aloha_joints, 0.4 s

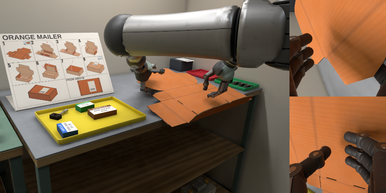R joints 108 30 -117 109 -53 -14 -34, 605 -89 56, 44 16 -88, -83 -30 -47, 21, tips 0 -20 145, 23 18 146, 0 19 146, -23 19 146. L joints 85 35 -100 70 -21 7 85, 806 114 67, 60 -56 -57, -41 40 -82, 79, tips 0 50 145, 23 -48 147, 0 -47 147, -23 -48 147. Torso joints 682. Base. Camera -157 633 367, 83 -44 -33, -45 -89 5
[1.480, 0.619, -1.748, 1.226, -0.367, 0.119, 1.483, 0.63, 0.000, 0.050, 0.145, 0.023, -0.048, 0.147, 0.000, -0.047, 0.147, -0.023, -0.048, 0.147, 1.891, 0.532, -2.036, 1.895, -0.930, -0.241, -0.599, 0.17, 0.000, -0.020, 0.145, 0.023, 0.018, 0.146, 0.000, 0.019, 0.146, -0.023, 0.019, 0.146, 0.682, 0.000, 0.000, 0.000]

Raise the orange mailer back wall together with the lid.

[1.526, 0.654, -1.821, 1.255, -0.284, 0.263, 1.221, 0.63, 0.000, 0.049, 0.145, 0.023, -0.048, 0.147, 0.000, -0.048, 0.147, -0.023, -0.048, 0.147, 1.820, 0.515, -2.076, 1.865, -0.863, -0.305, -0.633, 0.12, 0.000, -0.017, 0.144, 0.023, 0.017, 0.146, 0.000, 0.018, 0.147, -0.023, 0.017, 0.147, 0.683, 0.000, 0.000, 0.000]
